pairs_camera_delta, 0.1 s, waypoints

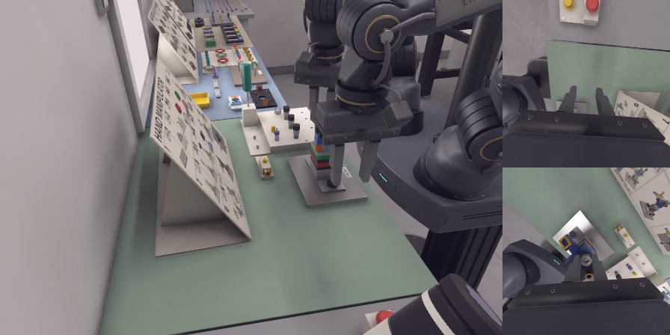R 150 -112 790, 4 83 56, -89 -22 40, 21. L 155 11 577, 4 82 56, -99 12 -10, 36. Base. Camera 1323, -4 -83 -56

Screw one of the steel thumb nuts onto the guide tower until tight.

R: position x=+0 y=+0 z=+0 rotation rx=+0.0 ry=-0.1 rz=-0.1 grip=+8 | L: position x=+0 y=+0 z=+0 rotation rx=-0.3 ry=+0.3 rz=+0.2 | base forward=+1 left=+0 turn_left=+0.0
